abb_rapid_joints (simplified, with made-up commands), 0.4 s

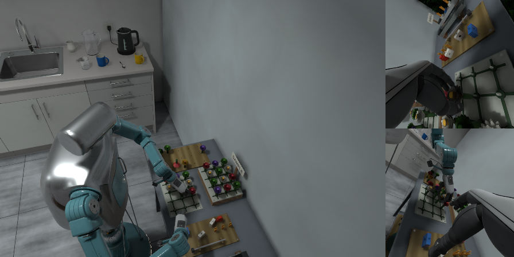R joints 28 49 -30 105 94 -66 -53, 412 -186 193, 5 25 -97, 19 95 26, 96, tips 15 -12 123, 21 106 124, 4 106 125. L joints 39 26 -69 106 8 -70 26, 445 69 87, 23 27 -93, -75 66 0, 39, tips 15 -17 125, 21 -72 126, 4 -71 125. Torso joints 427. Base. Camera 343 -749 1424, 11 70 -70, 99 -9 6
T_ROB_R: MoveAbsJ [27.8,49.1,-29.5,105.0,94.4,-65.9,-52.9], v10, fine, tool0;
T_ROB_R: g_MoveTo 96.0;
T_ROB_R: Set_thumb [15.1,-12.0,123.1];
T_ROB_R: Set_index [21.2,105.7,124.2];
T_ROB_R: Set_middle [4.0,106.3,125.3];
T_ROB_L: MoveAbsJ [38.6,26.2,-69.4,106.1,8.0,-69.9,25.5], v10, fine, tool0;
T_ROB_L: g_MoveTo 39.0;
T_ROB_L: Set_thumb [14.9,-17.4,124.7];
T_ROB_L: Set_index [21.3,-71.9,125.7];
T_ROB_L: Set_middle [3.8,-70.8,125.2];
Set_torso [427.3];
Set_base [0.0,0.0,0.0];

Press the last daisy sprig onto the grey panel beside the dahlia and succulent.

T_ROB_R: Set_thumb [15.0,-12.0,123.1];
T_ROB_R: Set_index [21.2,105.6,124.3];
T_ROB_L: MoveAbsJ [37.7,27.0,-68.6,105.5,9.4,-66.9,25.9], v20, fine, tool0;
T_ROB_L: g_MoveTo 23.7;
T_ROB_L: Set_thumb [15.0,-21.0,124.0];
T_ROB_L: Set_index [21.2,-69.8,125.4];
T_ROB_L: Set_middle [3.9,-68.8,125.6];
Set_base [-0.1,0.2,0.0];
